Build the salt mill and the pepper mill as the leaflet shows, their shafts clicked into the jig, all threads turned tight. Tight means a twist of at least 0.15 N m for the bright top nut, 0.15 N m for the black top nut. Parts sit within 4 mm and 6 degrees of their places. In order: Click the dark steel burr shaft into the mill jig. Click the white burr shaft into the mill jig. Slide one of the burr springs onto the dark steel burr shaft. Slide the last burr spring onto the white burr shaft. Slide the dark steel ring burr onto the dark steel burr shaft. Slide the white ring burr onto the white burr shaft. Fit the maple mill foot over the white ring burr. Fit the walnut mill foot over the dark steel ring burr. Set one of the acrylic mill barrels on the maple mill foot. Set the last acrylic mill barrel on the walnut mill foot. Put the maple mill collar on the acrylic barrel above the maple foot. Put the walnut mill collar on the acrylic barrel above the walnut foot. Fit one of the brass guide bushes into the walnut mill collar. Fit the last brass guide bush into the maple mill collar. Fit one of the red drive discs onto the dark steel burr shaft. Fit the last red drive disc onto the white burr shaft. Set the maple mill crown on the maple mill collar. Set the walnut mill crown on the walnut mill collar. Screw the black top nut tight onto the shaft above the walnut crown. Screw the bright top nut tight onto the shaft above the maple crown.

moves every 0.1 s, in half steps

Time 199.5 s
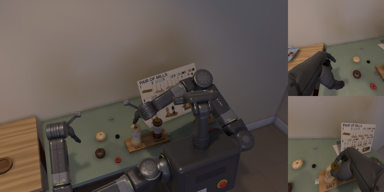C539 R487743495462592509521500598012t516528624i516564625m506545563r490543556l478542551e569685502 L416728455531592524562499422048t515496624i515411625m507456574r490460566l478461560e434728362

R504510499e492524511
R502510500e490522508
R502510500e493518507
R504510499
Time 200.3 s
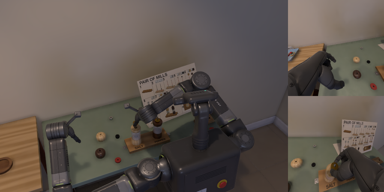C539 R487748495462592509521500598012t517528624i516564625m506545563r490543556l478542551e567691504 L416728455531592524562499422048t515496624i515411625m507456574r490460566l478461560e434728362

R506510499
R504510499t499514497i502486496
R502498500
hold
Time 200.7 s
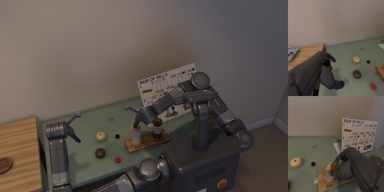C539 R487749495462592508522500598012t517528625i516564625m506545563r490543556l478542551e567691505 L416728455531592524562499422048t515496624i515411625m507456574r490460566l478461560e434728362

R504490501
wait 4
R504498499
R504502499
R504506499
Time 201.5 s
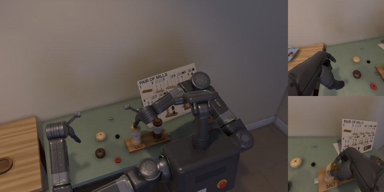C539 R487749495462592509522500598012t516528625i516564625m506545563r490543556l478542551e567691505 L416728455531592524562499422048t515496624i515411625m507456574r490460566l478461560e434728362

R504510501
R504512501
R504512501e493520507
R504512499e490526508
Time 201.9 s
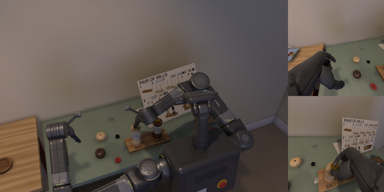C539 R487751495462592509522500598012t516528625i516564625m506545563r490543556l478542551e567693505 L416728455531592524562499422048t515496624i515411625m507456574r490460566l478461560e434728362

R504514499e490532510
R504512499
R504510499
hold
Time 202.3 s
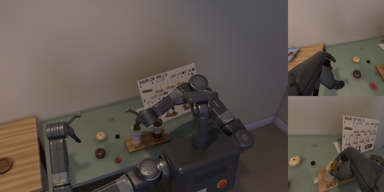C539 R487753495462592508522500598012t516528625i516564625m506545563r490543556l478542551e566697507 L416728455531592524562499422048t515496624i515411625m507456574r490460566l478461560e434728362

hold
R504500501
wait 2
Rt500514496i501488496
Rt499507499i499497500m500500501
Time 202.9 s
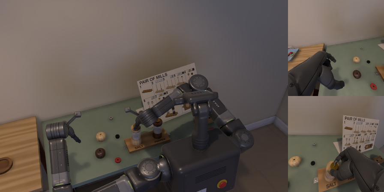C539 R487753495462592509522500598012t516528625i516564625m506545563r490543556l478542551e566697507 L416728455531592524562499422048t515496624i515411625m507456574r490460566l478461560e434728362

Rt498489502i498515503m500499504r500499502l500500501
Rt499472501i499534500r500497503l501499503
Rt499465499i499537498m500499505r500498506
Rt500472497i501525496m500499508l500499504
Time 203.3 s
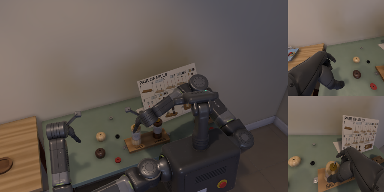C539 R488753495462592509522500598057t515499626i514598626m506544568r490541560l479541554e566697507 L417728455531592524562499422048t515496624i515411625m507456574r490460566l478461560e434728362

Rt500483496i501513497r500499503l501498506
R500498498t500492498m500500505r500500502
Rr500500502l501499503
Rr500500502l500500501
Rr500500502l500500501
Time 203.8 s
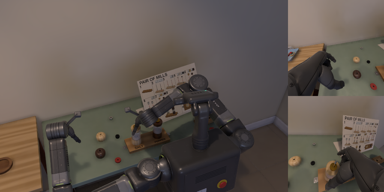C539 R487754495462592509522500598072t515488623i515606624m506543574r490540564l479539559e566697507 L416728455531592524562499422048t515496624i515411625m507456574r490460566l478461560e434728362

R504496501t500509501i500496501r500500503
R506488499t500512502i500491502r500500502
R513476498t500513501i500489501
R521458498500502500500t500510498i500487498
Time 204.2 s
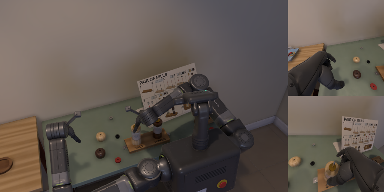C539 R489751495462592509522500598054t515500625i515595625m506543574r490540566l479539560e567696507 L416728455531592524562499422048t515496624i515411625m507456574r490460566l478461560e434728362

R533444498500504500500t500510491i500488492
R550436503498512498500t501512484i500487485e535440486
R569436511499522496500t501510485i501489485e546428482
R586442518499532496500t500505491i500497492e554414469
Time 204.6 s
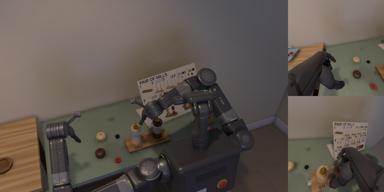C539 R498740496464593512531500595032t516514609i516578610m506543574r490540566l479539560e574686506 L416728455531592524562499422048t515496624i515411625m507456574r490460566l478461560e434728362

R600454522499538496500t500503497i500499498e563418467
R607470528497542493500t500503499i500499500m500500499r500500499l500500499e566420463
R609484526497542493500t500502498i500498498m499500500r499500500l500500499e562442473
R609500526497542493500t500502499i500498499m500500499r500500499e557468490
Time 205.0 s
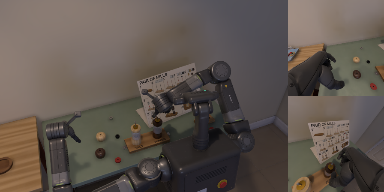C539 R518734501471594519555500584028t516517607i516577608m506543574r490540565l479539559e587672500 L417728455531592524562499422048t515496624i515411625m507456574r490460566l478461560e434728362

R611514526497542495500t500500499i500501499m500500501r500500501l500500501e553492508
R611526526495544495500i500500499e552502518
R613536527495542495500e552502514
R609546524495540495500i500499500e551492499
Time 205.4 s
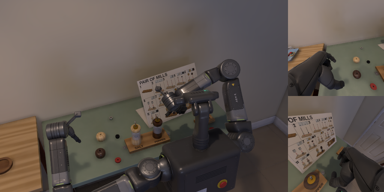C539 R540740506480595523575500566028t516517607i516577607m506543574r490540566l478539560e598671502 L417728455531592524562499422048t515496624i515411625m507456574r490460566l478461560e434728362

R609554524495540495500e551496501
R606556523495540495500e547508511
R606560523495538495500e548522525
R604564523494536497500e550530527
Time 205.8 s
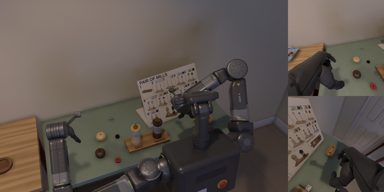C539 R560751510488596524590500544028t516517606i516577608m506543575r490540566l478539560e608672504 L416728455531592524562499422048t515496624i515411625m507456574r490460566l478461560e434728362

R602568523494536497500
R602570523494536497500
R602570523496538497500
R600570522496538499500
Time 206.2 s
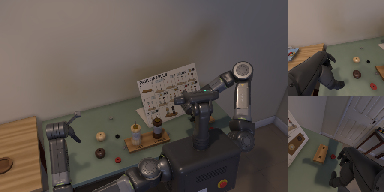C539 R579765514495597523598500522028t516517606i516577608m506543575r490540566l478539560e620680510 L416728455531592524562499422048t515496624i515411625m507456574r490460566l478461560e434728362

R600570522496536499500
R598566522494534499500
R590560520496532499500
R567544514496524499500
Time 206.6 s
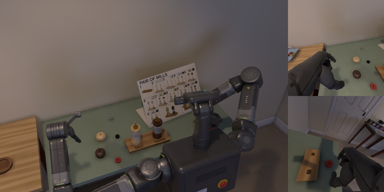C539 R597777518500598520600500500028t516517606i516577608m506543575r490540566l478539560e634690512 L417728455531592524562499422048t515496624i515411625m507456574r490460566l478461560e434728362

R543528510498516500500
R519512506
hold
hold
R502498500
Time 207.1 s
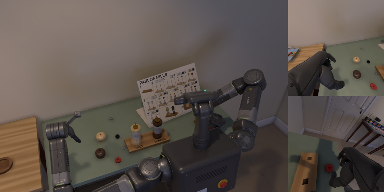C539 R600780519501598520600500495028t516517606i516577608m506543575r490540566l478539560e639693512 L416728455531592524562499422048t515496624i515411625m507456574r490460566l478461560e434728361

hold
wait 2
R502502500
R502506502
R502510502
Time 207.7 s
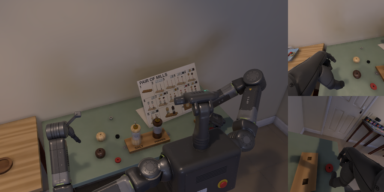C539 R600780519501598520600500495028t516517606i516577608m506543575r490540566l478539560e638694513 L416728455531592524562499422048t515496624i515411625m507456574r490460566l478461560e434728361

R502510502e501514506
R502512502e503516507
R502512502e505518507
R501512504e501516506
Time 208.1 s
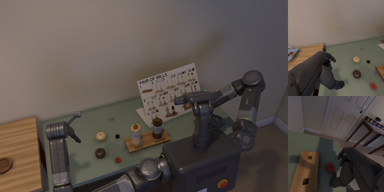C539 R600783520501598520600500495028t516517606i516577608m506543575r490540566l478539560e639696514 L416728455531592524562499422048t515496624i515411625m507456574r490460566l478461560e434728362

R501512504e501514506
R502514502e503514507
R502512502e499514506
R502512502e501516506
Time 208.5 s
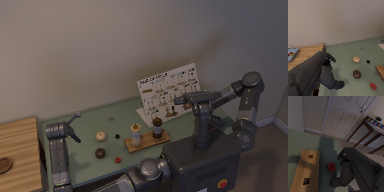C539 R600785520501598520600500495028t516517606i516577608m506543575r490540566l478539560e639699515 L416728455531592524562499422048t515496624i515411625m507456574r490460566l478461560e434728362

R503512505e501510504
R503512505
R502512502
R502512502
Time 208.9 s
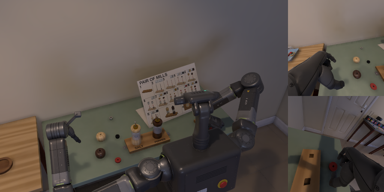C539 R600788521501598520600500495028t516517606i516577608m506543575r490540566l478539560e638701516 L416728455531592524562499422048t515496624i515411625m507456574r490460566l478461560e434728362

R502512502
R503512505
R501512504
R501512504
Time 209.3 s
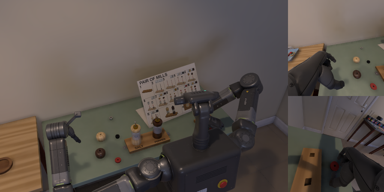C539 R600790522501598520600500495028t516517606i516577608m506543575r490540566l478539560e638702517 L416728455531592524562499422048t515496624i515411625m507456574r490460566l478461560e434728362

R502512502
R502512502
R502512500e503520505
R502510500e511522504
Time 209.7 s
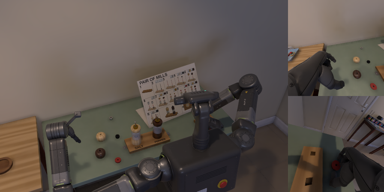C539 R600793522501598520600500495028t516517606i516577608m506543575r490540566l478539560e637704517 L416728455531592524562499422048t515496624i515411625m507456574r490460566l478461560e434728362

R502510500e513524504
R502500500e500500500
hold
hold
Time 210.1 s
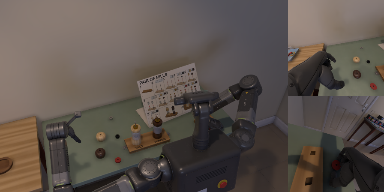C539 R600793522501598520600500495028t516517606i516577608m506543575r490540566l478539560e638706518 L417728455531592524562499422048t515496624i515411625m507456574r490460566l478461560e434728362

hold
L502498500
hold
Ri500499500
Rt501505500i501495500
hold
Ri501495500
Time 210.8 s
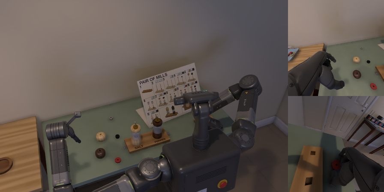C539 R600793522501598520600500495022t517521606i517572608m506543575r490540566l478539560e638706518 L416728455531592524562499422048t515496624i515411625m507456574r490460566l478461560e434728362

Ri500495500
Rt500502500i500495500
Rt499498500i500495500
Ri500499500
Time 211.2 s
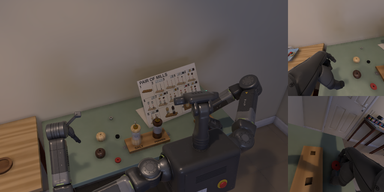C539 R600793522501598520600500495020t517521606i517568608m506543575r490540566l478539560e638706518 L416728455531592524562499422048t515496624i515411625m507456574r490460566l478461560e434728362

Rt500501499i501498498m500500498r500500498l501500498
Rt500504499i500497498m500500497r500500497l501500497
Rm500500497
Rt500505499i500496499m500500497r500500497l501500497
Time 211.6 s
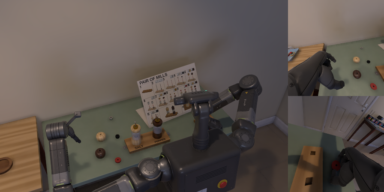C539 R600793522501598520600500495018t517523606i517567607m506544572r490540564l479539557e638706518 L416728455531592524562499422048t515496624i515411625m507456574r490460566l478461560e434728362

Ri501495499m500500497r500500497
Rm500500497l501500497
Rm500500497r500500497
Rt500503499i501494498m500500497l500500498
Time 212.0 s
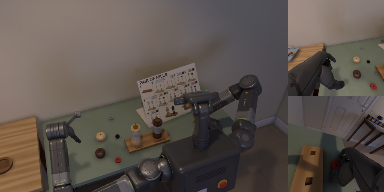C539 R600793522501598520600500495017t517524606i517568608m506544568r490540560l480539554e638706518 L416728455531592524562499422048t515496624i515411625m507456574r490460566l478461560e434728362

hold
Rm500500497r500501497l500501498
hold
hold
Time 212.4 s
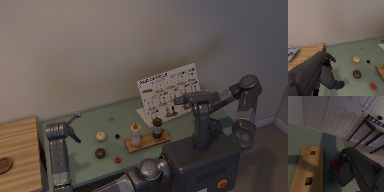C539 R600793522501598520600500495017t518524607i517568608m506544564r490541557l479540552e638706518 L416728455531592524562499422048t515496624i515411625m507456574r490460566l478461560e434728362

Rm500501498r499501499l500501499
hold
hold
R502502500r500501499l500501499
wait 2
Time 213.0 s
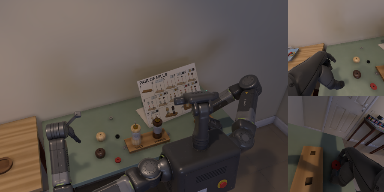C539 R600793522501598520600500495017t518524607i517568608m506545563r490542556l478542551e638706518 L416728455531592524562499422048t515496624i515411625m507456574r490460566l478461560e434728362

R502492500
R500482502
R494460501500496500500
R482442501500490500500
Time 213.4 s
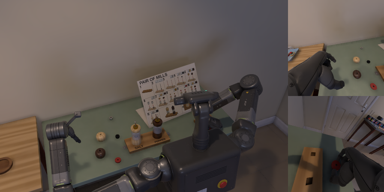C539 R600790522501598520600500496017t518524607i517568608m506545563r490542556l478542551e638704517 L416728455531592524562499422048t515496624i515411625m507456574r490460566l478461560e434728362

R460426499500480500500
R437420499500470500500
R418420495500464500500e442442495
R406424493500462500500
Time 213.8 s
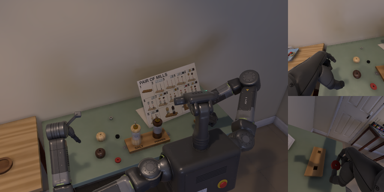C539 R589775522498598520599500513017t518524607i517568608m506545563r490542556l478542551e633696516 L416728455531592524562499422048t515496624i515411625m507456574r490460566l478461560e434728362

R400430490500460500500
R399436486500460502500e425454490
R398440481500462502500e417440477
R396444479500464502500e416440470
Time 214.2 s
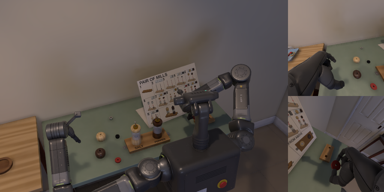C539 R569763519493598518593500538017t518524607i517568608m506545563r490542556l478542551e618685514 L416728455531592524562499422048t515496624i515411625m507456574r490460566l478461560e434728362

R392446478500464500500e418452473
R390448478500464500500e422470480
R390450478500464502500e424480480
R391452476500464502500e427482478
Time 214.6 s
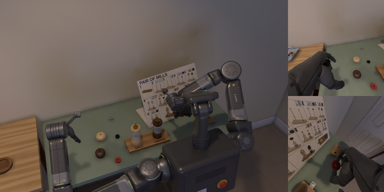C539 R548753514489598516581499558017t518524607i517568608m506545563r490542556l478542551e603678509 L416728455531592524562499422048t515496624i515411625m507456574r490460566l478461560e434728362

R393452476500466502500e429484475
R393452476502466502500
R396456477502468502500
R406464479500472500500
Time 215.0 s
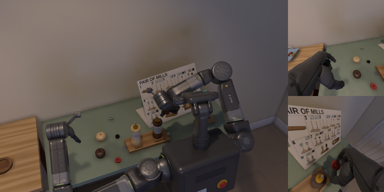C539 R527744510485598513566500575017t518524607i517568608m506545563r490542556l478542551e589676504 L416728455531592524562499422048t515496624i515411625m507456574r490460566l478461560e434728362

R431482485500480500500
R459502492500486502500
R482512497
R496514499
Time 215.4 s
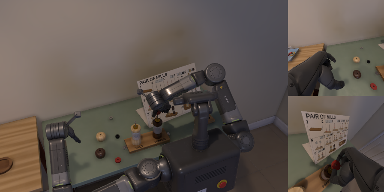C539 R517743507484598512558500581017t518524607i517568608m506545563r490542556l478542551e582677502 L416728455531592524562499422048t515496624i515411625m507456574r490460566l478461560e434728362

hold
R502504500
hold
hold
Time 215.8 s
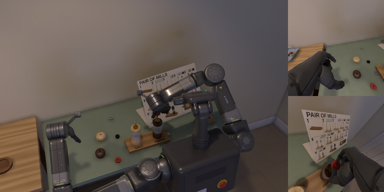C539 R516745507484598512558500581017t518524607i517568608m506545563r490542556l478542551e582677503 L416728455531592524562499422048t515496624i515411625m507456574r490460566l478461560e434728362

hold
hold
hold
R504498499
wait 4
R504500499
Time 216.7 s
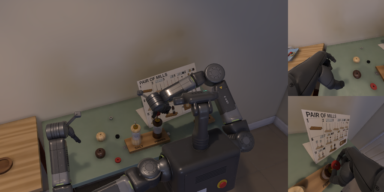C539 R517745507484598512558500581017t518524607i517568608m506545563r490542556l478542551e582677503 L416728455531592524562499422048t515496624i515411625m507456574r490460566l478461560e434728362

R505502497
R505506497
R502510498
R502512500
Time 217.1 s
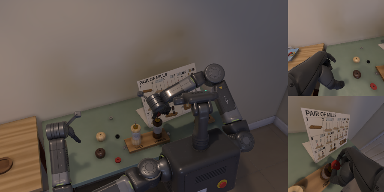C539 R517746507484598512558500581017t518524607i517568608m506545563r490542556l478542551e582678503 L416728455531592524562499422048t515496624i515411625m507456574r490460566l478461560e434728362

R502512500
R502510500
R502510500
R502510500
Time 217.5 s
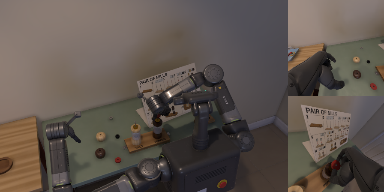C539 R517749507484598512558500581017t518524607i517568608m506545563r490542556l478542551e581679504 L416728455531592524562499422048t515496624i515411625m507456574r490460566l478461560e434728362

R504512501
R504512501
R502512500
R502510498
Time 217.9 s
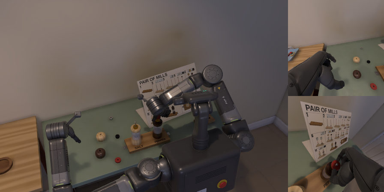C539 R517751507484598512558500581017t518524607i517568608m506545563r490542556l478542551e581680504 L416728455531592524562499422048t515496624i515411625m507456574r490460566l478461560e434728362

R502510498
R502510500
R502512500
R502512500
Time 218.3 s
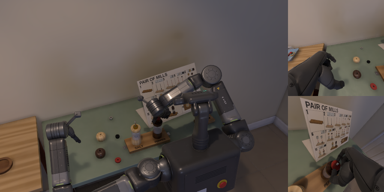C539 R517753507484598512558500581017t518524607i517568608m506545563r490542556l478542551e580681505 L416728455531592524562499422048t515496624i515411625m507456574r490460566l478461560e434728362

R502510500
R502510500
R502510500
R502510500
